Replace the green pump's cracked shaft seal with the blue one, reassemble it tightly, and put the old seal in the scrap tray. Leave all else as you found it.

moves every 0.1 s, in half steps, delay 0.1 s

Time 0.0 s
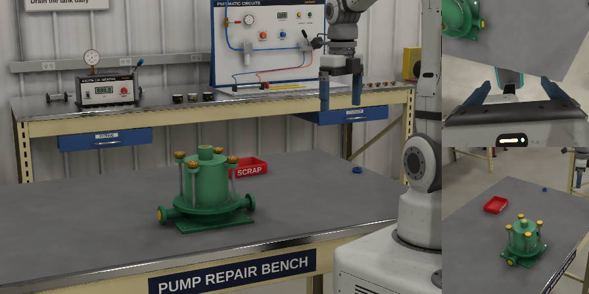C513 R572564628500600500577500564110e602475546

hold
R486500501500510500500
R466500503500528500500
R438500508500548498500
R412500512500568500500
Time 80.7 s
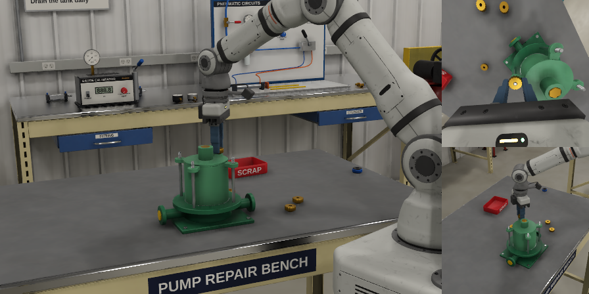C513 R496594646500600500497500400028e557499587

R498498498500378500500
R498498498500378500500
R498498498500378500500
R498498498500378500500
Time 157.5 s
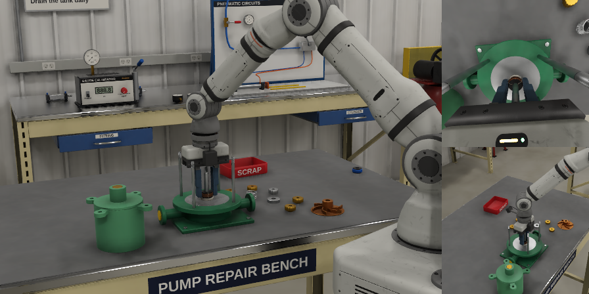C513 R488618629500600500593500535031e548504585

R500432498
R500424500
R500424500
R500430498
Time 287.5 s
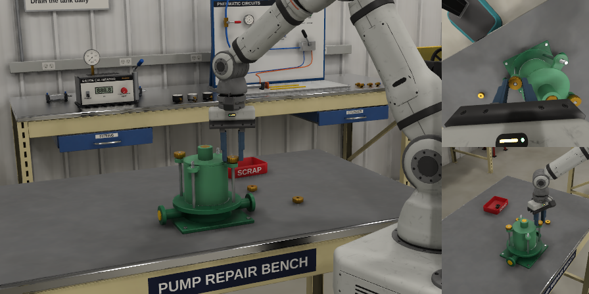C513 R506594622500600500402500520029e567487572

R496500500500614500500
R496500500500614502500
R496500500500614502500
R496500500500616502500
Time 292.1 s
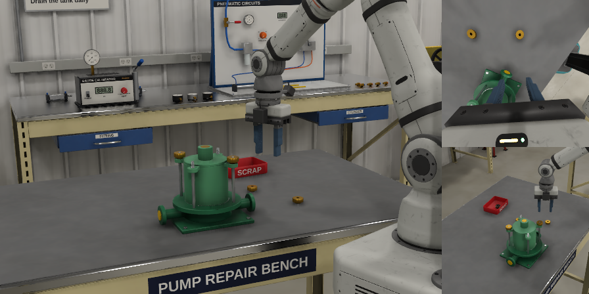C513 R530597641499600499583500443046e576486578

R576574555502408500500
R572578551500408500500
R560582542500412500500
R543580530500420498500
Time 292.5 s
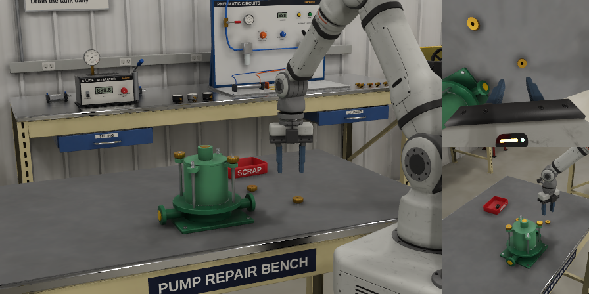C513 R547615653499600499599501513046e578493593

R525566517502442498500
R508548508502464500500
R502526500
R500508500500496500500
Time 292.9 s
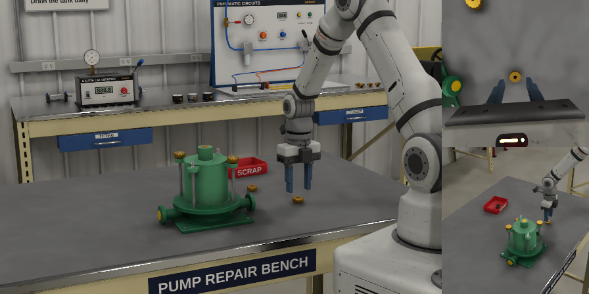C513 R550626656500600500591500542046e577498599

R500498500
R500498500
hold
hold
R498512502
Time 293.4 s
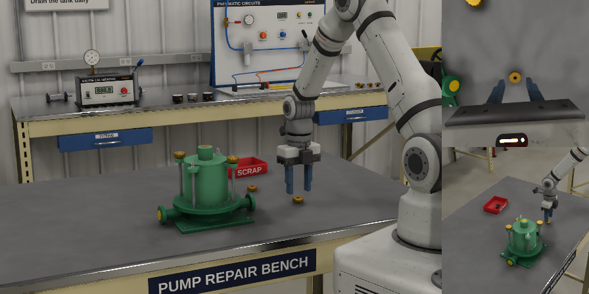C513 R550626656500600500591500542046e577498600

R496526506
R496532506
R500528502
R502516498
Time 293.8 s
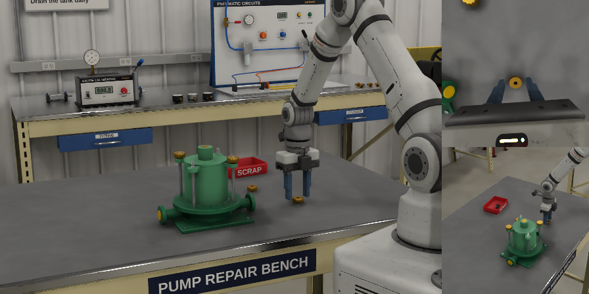C513 R549631657500600500591500542046e576501603

hold
hold
R500500500500500500472
hold
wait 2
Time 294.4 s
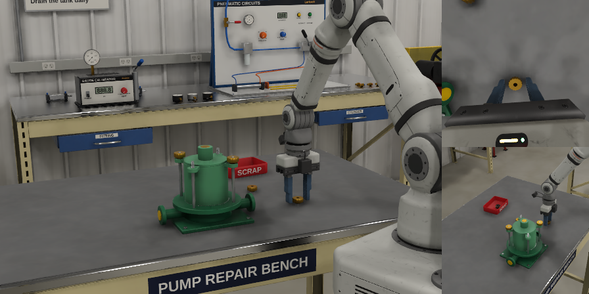C513 R550632657500600500591500542041e575502604

hold
hold
hold
hold
R498478500500490500500
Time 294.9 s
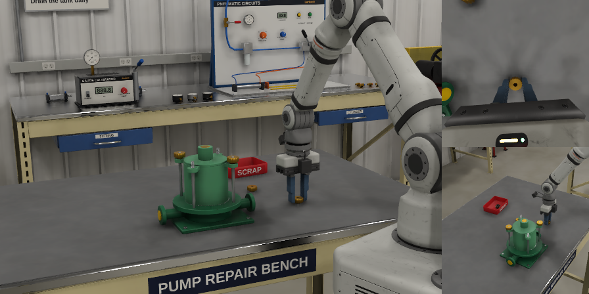C513 R550632657500600500591500542028e575502604

R496454498500476500500
R484432489500448500500
R469422479500422500500
R449420468500404500500
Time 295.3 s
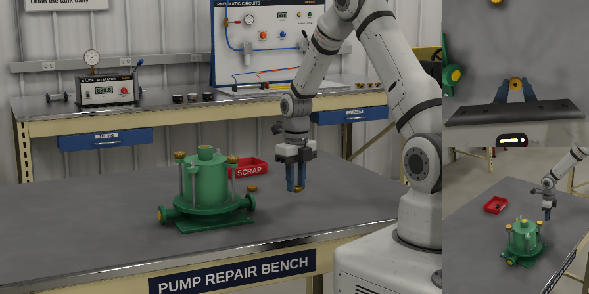C513 R546620654500600500570500571028e577496596

R436422461500396500500
R426426455500394500500
R422428451500394500500
R422430451500394500500
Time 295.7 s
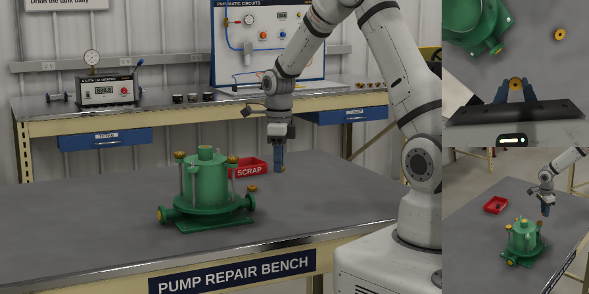C513 R534606646500600501511499599028e575491587

R422428451498394500500
R420430451498394500500
R420434449500394500500
R418442449500394500500
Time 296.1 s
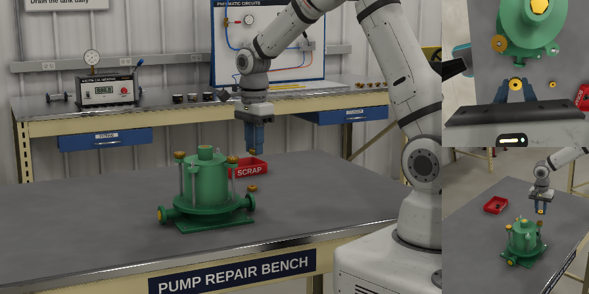C513 R517591636500600500439500579028e572487577

R416448447500394500500
R412460445498394500500
R410470444498394500500
R408480444500394500500
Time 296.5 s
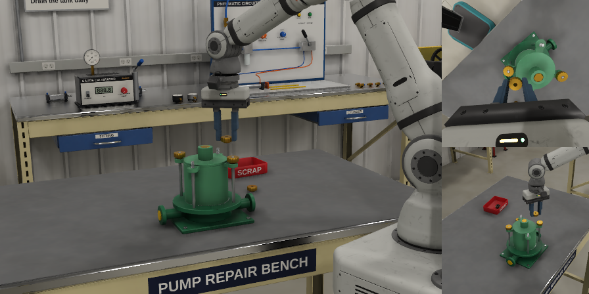C513 R500581624500600500401500513028e568486571

R410490444500396500500
R428512455500406500500
R451532470498420500500
R477544487498450502500
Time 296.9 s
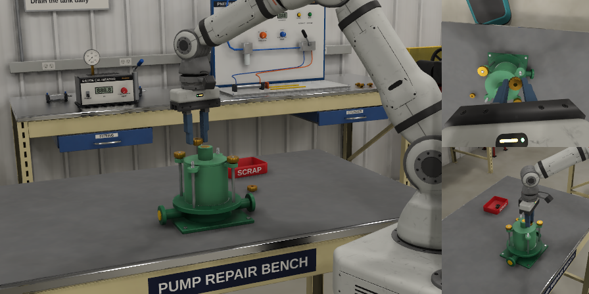C513 R482583612501600500420501439028e557491569

R492544496500478502500
R500538498
R502526498
R502514500
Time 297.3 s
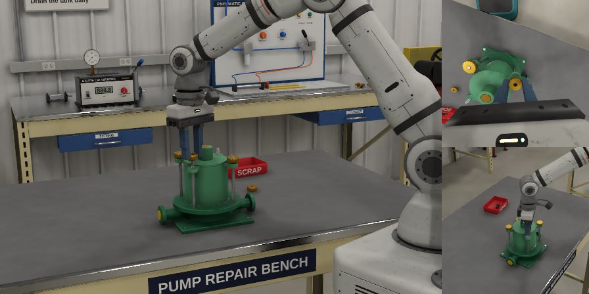C513 R481590612500600501427500432028e554493570

hold
hold
hold
R500504500
R500510500
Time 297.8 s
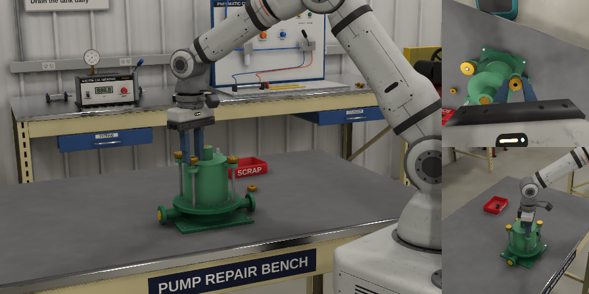C513 R481591612500600500427500432028e554493570

R500512500
R500508500500508500500
R498504498500548500500
R498504498500592500500
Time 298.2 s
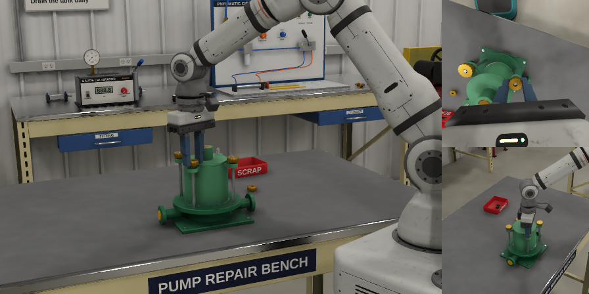C513 R481593612500600500418500443028e553494571

R498504498500616500500
R496502498500620500500
R496502498500622502500
R496502498500622502500
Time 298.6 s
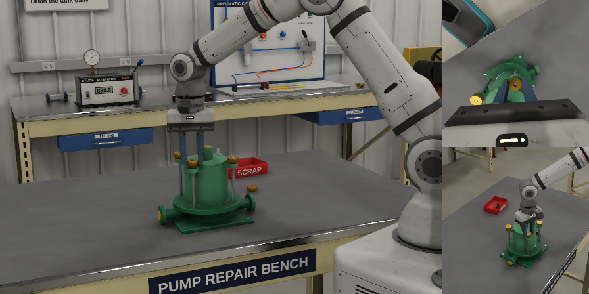C513 R481593612500600500403500523028e553494571

R496502500500622500500
R496502500500622500500
R496502500502622502500
R496502500502622500500
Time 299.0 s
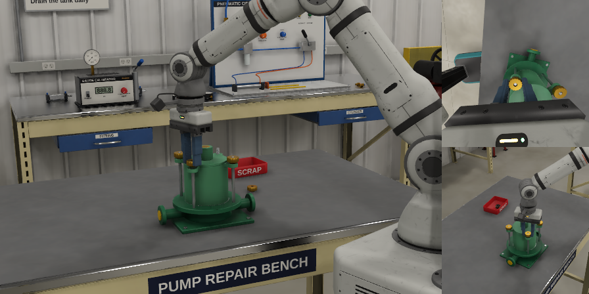C513 R481593612500600500446500584028e553494571

R496502500500622500500
R496502500500620502500
R496502500502620502500
R496500500502622502500
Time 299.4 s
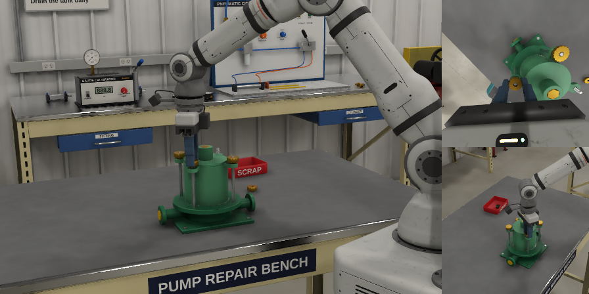C513 R481593612501600500540500592028e553494571

R498500500502622502500
R498500502502622502500
R498500502500622502500
R498500500500622500500
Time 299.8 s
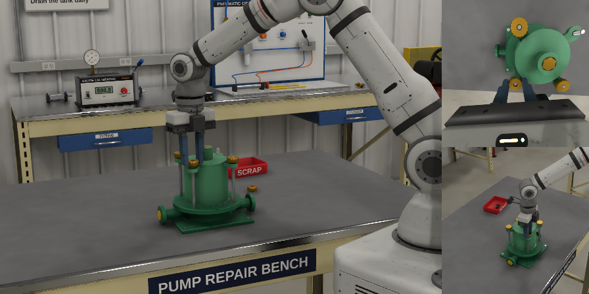C513 R481593612500600500592500539028e553494571

R498500500502622500500
R498500500502622502500
R498500500502622502500
R498500500500622502500
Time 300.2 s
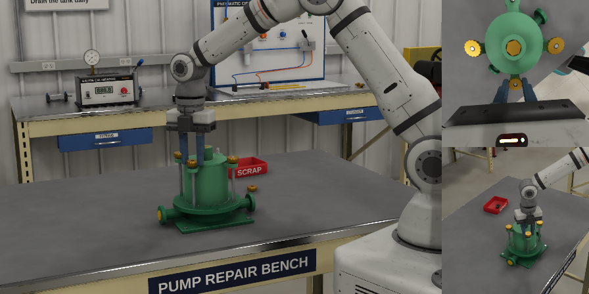C513 R481593612500600500589500454028e553494571

R498500500500622502500
R498498500502622500500
R498498500502622502500
R498498500502614502510
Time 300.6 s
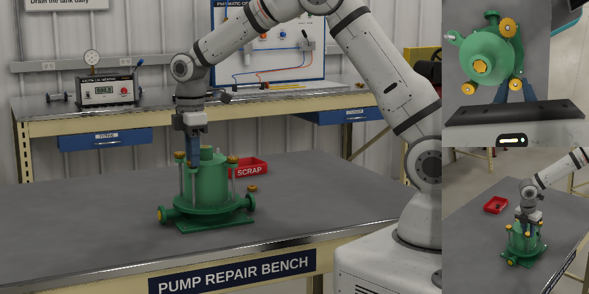C513 R481593612501600500511500401028e553494571

R498498500502572502509
R498498500502528500500
hold
R500500500500492500500
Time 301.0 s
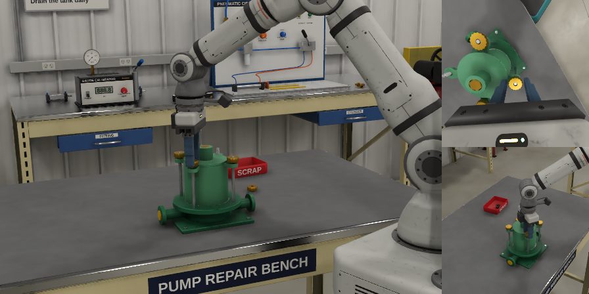C513 R481593612501600500478500402037e553494571

R502500500500450500500
R502500500500404500500
R500500500500382500500
R500500500500378500500
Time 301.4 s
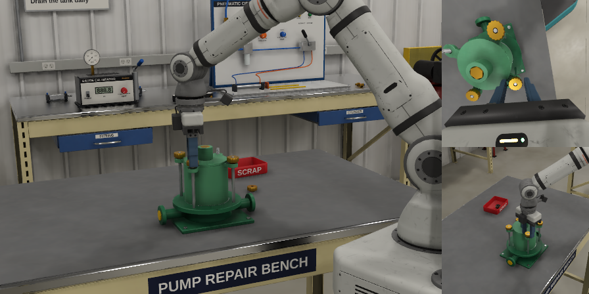C513 R481593612500600500524500403037e553494571

R500500500500376500500
R500498500498376500500
R500498498498378500500
R500500500500378500500
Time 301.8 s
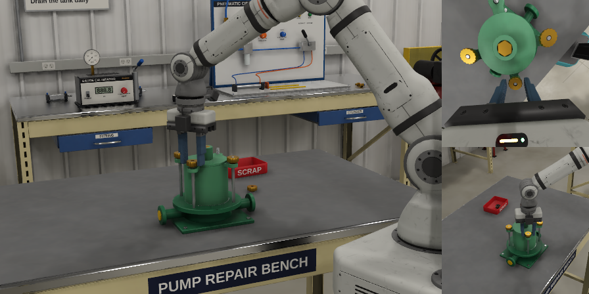C513 R481593612500600500590500457037e553494571

R500500500500376500500
R500500500500376498500
R500500500500378498500
R500500500500378500500
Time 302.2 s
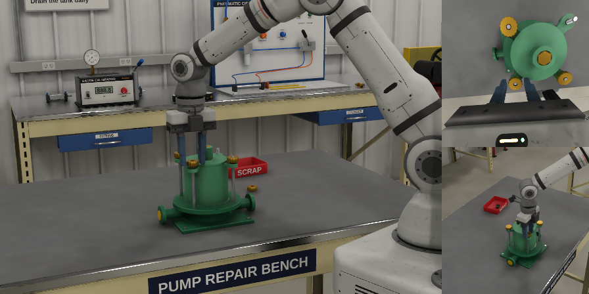C513 R481593612500600500585500553037e553494571

R500498500500376500500
R500498500500376500500
R500500500500376500500
R500500500500378500500
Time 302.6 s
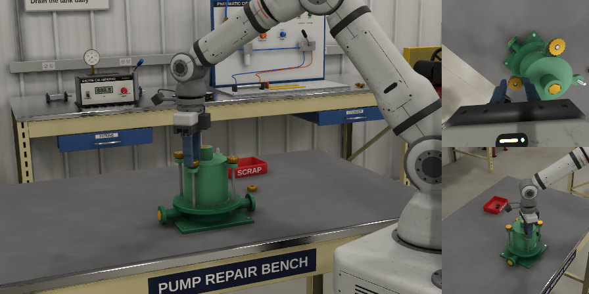C513 R481593612500600500511500599037e553494571

R500500500500378498500
R500500500500376498500
R500500498500376500500
R500498500500378500500
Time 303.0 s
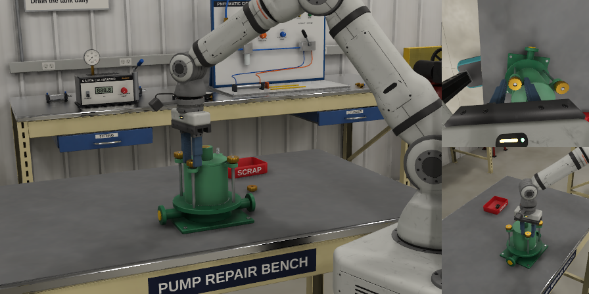C513 R481593612500600500429500571037e553494571

R500498500500378500500
R500500500500384500481
R500500500500426500500
R500500500500472500500
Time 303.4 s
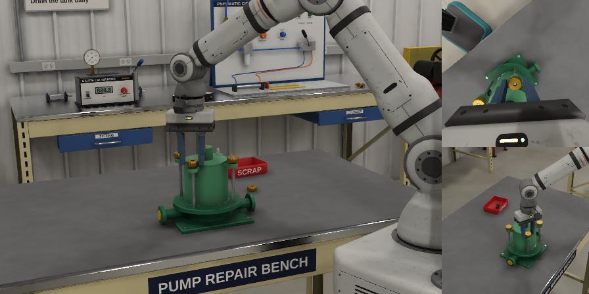C513 R481593612500600500400500506031e553494571

hold
hold
hold
R498500500500546500500
R498500500500592500500
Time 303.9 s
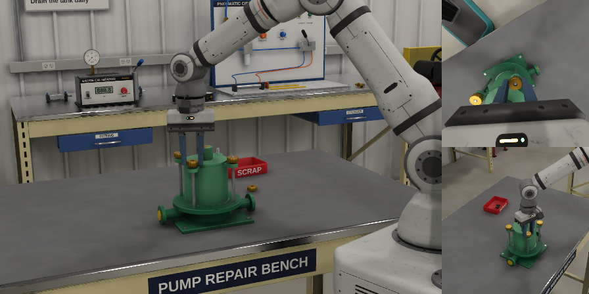C513 R481593612500600500400500501029e553494571

R498500500500612500500
R498500500500614500500
R498500500500616502500
R498500500500616502500
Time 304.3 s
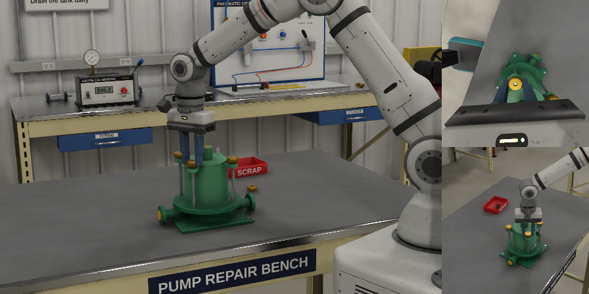C513 R481593612500600500425500566029e553494571

R498500500500616500500
R498500500502614500500
R498500500502614500500
R498500500500614502500
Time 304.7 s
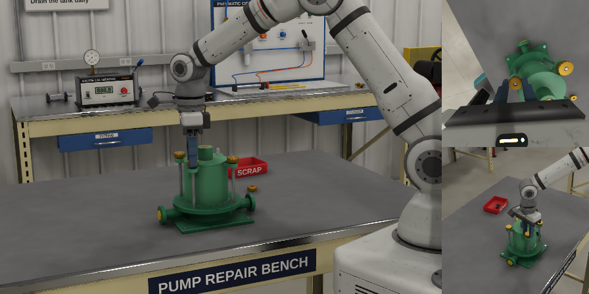C513 R481593612500600500498500600029e553494571

R498500500502614502500
R498500500502614500500
R498500500500612500500
R498500500500612500500
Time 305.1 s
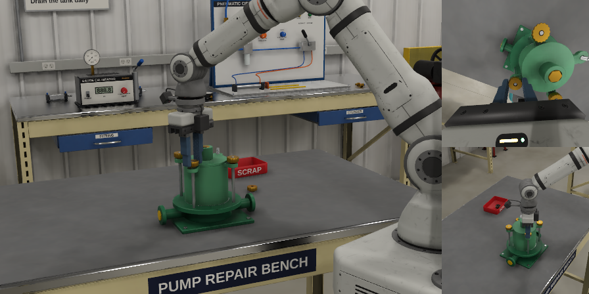C513 R481593612500600500572500569029e553494571

R498500500502614502500
R498500500502614500500
R498500500500614500500
R498500500500612500500
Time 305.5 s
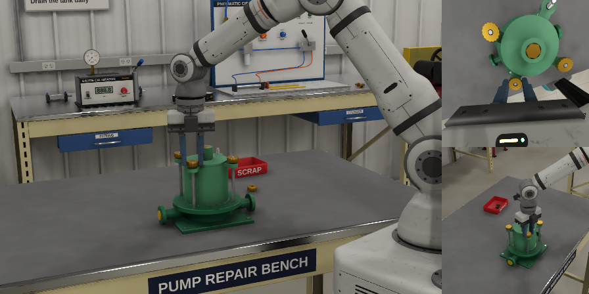C513 R481593612500600500599500484029e553494571

R498500500500612500500
R498500500502612500500
R498500500502614502500
R498500500500614502500
